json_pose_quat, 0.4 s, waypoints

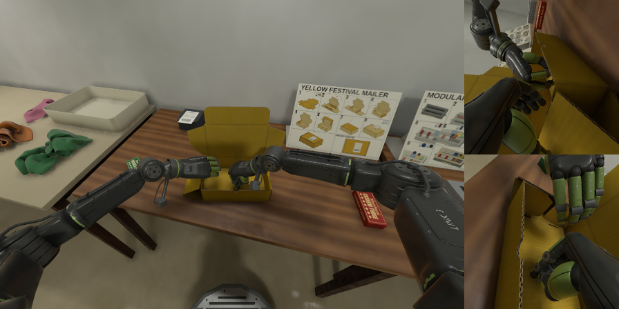R 496 -22 15, 1 2 -100, 44 90 2, 0, tips 13 49 117, 23 42 122, 2 49 123, -12 51 122, -28 53 109. L 523 93 67, 63 -22 -74, 12 97 -19, 74, tips 4 11 122, 21 -78 125, 4 -78 125, -13 -78 121, -28 -81 109. Base. Head 0 45. Camera 100 1 585, 71 0 -71, 0 -100 0
{"right": {"position": [0.496, -0.022, 0.015], "rotation": [0.005, 0.225, 0.974, 0.010], "gripper": 0.000, "thumb": [0.013, 0.049, 0.117], "index": [0.023, 0.042, 0.122], "middle": [0.002, 0.049, 0.123], "ring": [-0.012, 0.051, 0.122], "little": [-0.028, 0.053, 0.109]}, "left": {"position": [0.523, 0.093, 0.067], "rotation": [0.341, 0.025, 0.933, -0.110], "gripper": 0.074, "thumb": [0.004, 0.011, 0.122], "index": [0.021, -0.078, 0.125], "middle": [0.004, -0.078, 0.125], "ring": [-0.013, -0.078, 0.121], "little": [-0.028, -0.081, 0.109]}, "base": [0.000, 0.000, 0.000], "head": [-0.001, 0.785]}

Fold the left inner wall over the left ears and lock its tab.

{"right": {"position": [0.494, -0.024, 0.005], "rotation": [-0.002, 0.225, 0.974, 0.005], "thumb": [0.009, 0.040, 0.120], "index": [0.024, 0.051, 0.126], "middle": [0.000, 0.054, 0.128], "ring": [-0.012, 0.050, 0.122]}, "left": {"position": [0.520, 0.091, 0.057], "rotation": [0.326, 0.026, 0.937, -0.119], "gripper": 0.052, "thumb": [0.036, -0.013, 0.124]}}
